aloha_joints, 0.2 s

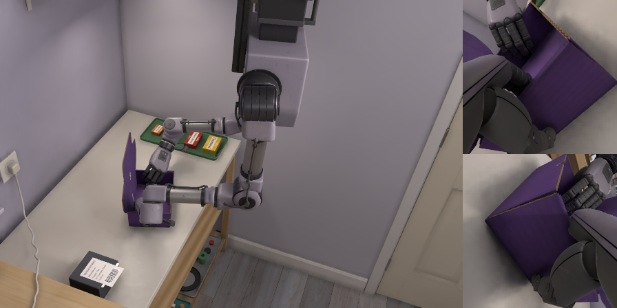R joints -5 -5 88 47 -67 -119, 407 -97 19, 48 16 -86, -11 99 12, 3, tips 11 40 121, 21 58 124, 5 59 124, -12 61 120, -31 63 109. L joints -5 -2 92 44 -72 -100, 393 124 28, 29 -12 -95, -7 99 -14, 29, tips 15 -28 123, 23 -71 125, 5 -74 125, -13 -69 122, -33 -70 110. Torso joints 679. Base. Camera 112 1337 1380, -1 -77 -64, -100 -5 7
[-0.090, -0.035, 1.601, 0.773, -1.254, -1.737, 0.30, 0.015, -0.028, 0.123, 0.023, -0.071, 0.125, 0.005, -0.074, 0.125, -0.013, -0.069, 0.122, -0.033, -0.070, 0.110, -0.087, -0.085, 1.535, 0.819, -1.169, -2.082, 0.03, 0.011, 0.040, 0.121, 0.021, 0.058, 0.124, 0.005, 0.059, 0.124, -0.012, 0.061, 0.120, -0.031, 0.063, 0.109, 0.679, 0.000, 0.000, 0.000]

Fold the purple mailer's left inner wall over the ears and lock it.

[-0.107, -0.058, 1.624, 0.699, -1.235, -1.730, 0.10, 0.016, -0.035, 0.122, 0.022, -0.062, 0.124, 0.005, -0.070, 0.125, -0.013, -0.066, 0.122, -0.032, -0.067, 0.110, -0.081, -0.090, 1.498, 0.815, -1.158, -2.096, 0.01, 0.019, 0.068, 0.107, 0.020, 0.040, 0.116, 0.005, 0.051, 0.121, -0.012, 0.060, 0.120, -0.031, 0.062, 0.109, 0.678, 0.000, 0.000, 0.000]
